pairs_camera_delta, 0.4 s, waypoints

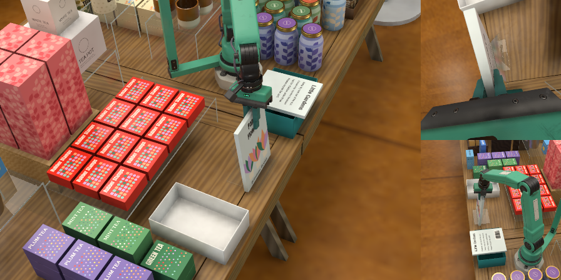R 121 -48 1640, 8 82 57, -87 -21 44, 14. Camera 1350, -7 -69 -72

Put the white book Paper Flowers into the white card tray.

position x=-5 y=-20 z=-42 rotation rx=-4.5 ry=-4.0 rz=-2.6 grip=-14
